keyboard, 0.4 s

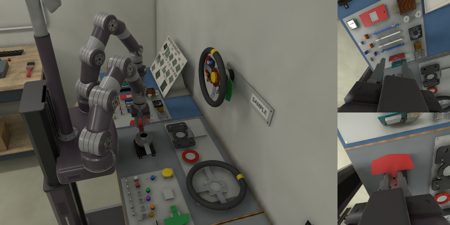R -134 992 1179, -1 100 0, 96 1 28, 23. L -163 889 1418, 1 100 0, 97 -1 -24, 46. Base. Camera 1951, 1 61 79, 100 -2 0

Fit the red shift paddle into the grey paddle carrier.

R> f7 x23
